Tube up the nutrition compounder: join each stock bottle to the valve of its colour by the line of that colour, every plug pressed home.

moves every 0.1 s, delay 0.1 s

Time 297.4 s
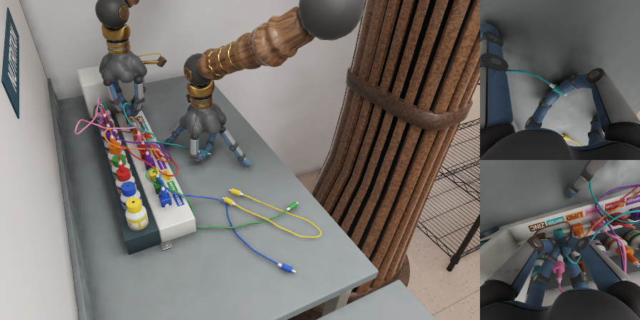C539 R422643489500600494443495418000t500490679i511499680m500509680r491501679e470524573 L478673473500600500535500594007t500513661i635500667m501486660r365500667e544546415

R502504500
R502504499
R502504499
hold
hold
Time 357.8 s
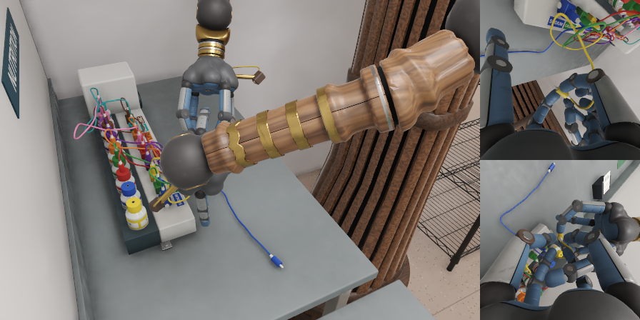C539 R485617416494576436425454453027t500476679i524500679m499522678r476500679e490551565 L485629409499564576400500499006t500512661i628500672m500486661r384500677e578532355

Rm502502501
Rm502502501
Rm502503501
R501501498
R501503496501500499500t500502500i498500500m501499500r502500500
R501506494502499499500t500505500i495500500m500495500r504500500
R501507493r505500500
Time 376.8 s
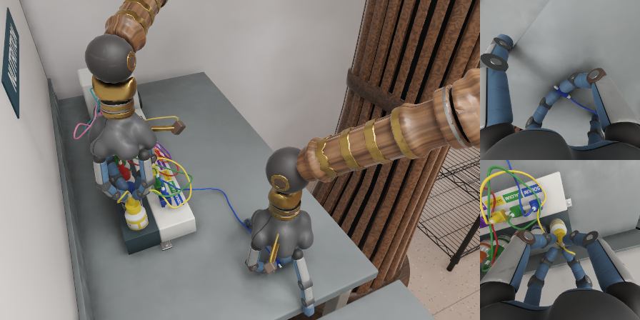C539 R446633394496599491443490418027t500476679i523500678m500522678r478500678e476530497 L525673374499600501412500452006t500513661i617500676m501487660r368500669e597531345

R514473525495498498500m500501501r501500500e487504542 L491462523512501506500
R520481534492498496500t500501500m500497500e491511555 L488459528515501508500
R524489539491497495500m500495500e499518561 L487460531517501509500
R525493541490496495500e504518562 L487461530518501509500
R526495540489496496500e499505561 L487463529519502509500
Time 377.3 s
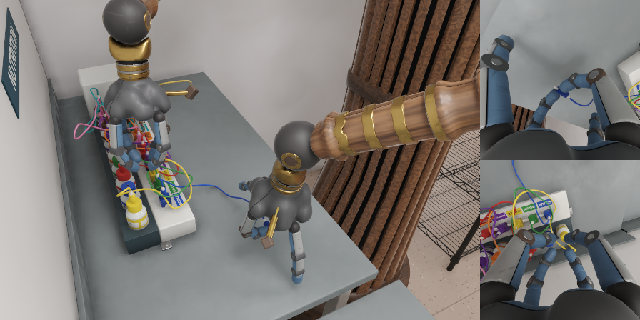C539 R454622407500598480446483418031t500476679i524500679m500526679r476500679e472535524 L520654387488597522412499453006t500513661i616500677m501487660r371500671e607524339

R527497541489497495500e492489560 L487465529519502509500
R527498542489497494500e489478558 L487465529518501509500
R528497545489496494500e489471557 L487466530518501509500
R530497549488496494500e499477560 L486467531518501509500
R532498550488496494500e514492564 L485472532517501508500
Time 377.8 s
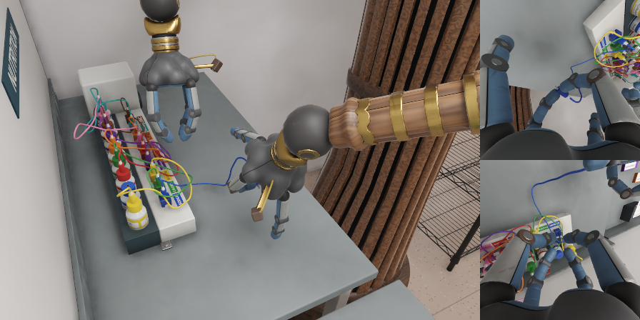C539 R469620428508591460449469420028t500476679i524500679m500524679r476500679e469529558 L512635403474581552410500455006t500513661i616500677m501487660r371500671e618526339

R535499549487495494500e526501563 L486483533514501507500
R537501541487495494500e528503553 L487494531510501505500
R535505517490496495500 L489504524506500503500
R532509491493497496500 L493510516
R528509469 L497508507
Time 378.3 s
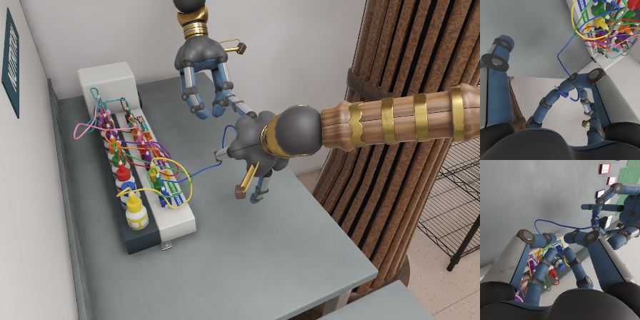C539 R487619449520579441451456425028t500476679i524500679m500524679r476500679e481529588 L504627419467565569410500457006t500513661i616500677m501487660r371500671e620538347

R524505459 L500503500500500500500
R520496462 L501500499
R516489472
R511487483
R505490492
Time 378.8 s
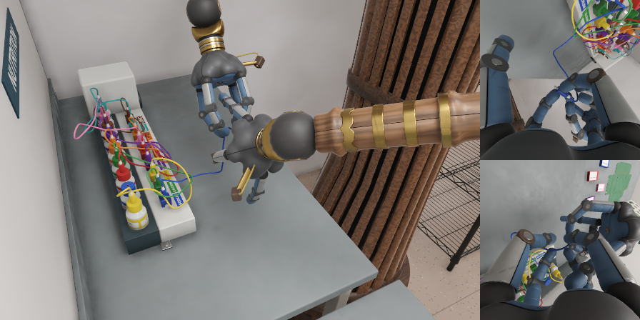C539 R499620430523577440452455425028t500476679i524500679m500524679r476500679e482540574 L503629421467564569410500457006t500513661i616500677m501487660r371500671e618539348

R503495497
hold
hold
hold
hold
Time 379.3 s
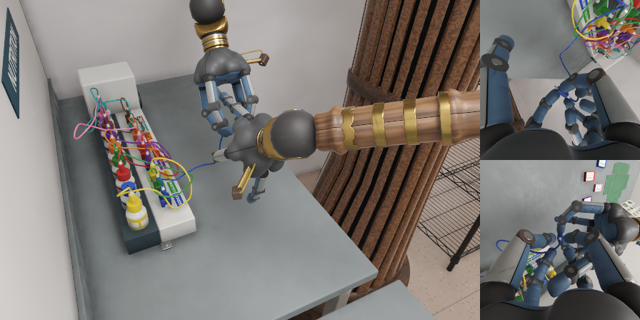C539 R500617428522577440452455425028t500476679i524500679m500524679r476500679e482541572 L503629421467564569410500457006t500513661i616500677m501487660r371500671e618539348

hold
hold
hold
R501500500
hold
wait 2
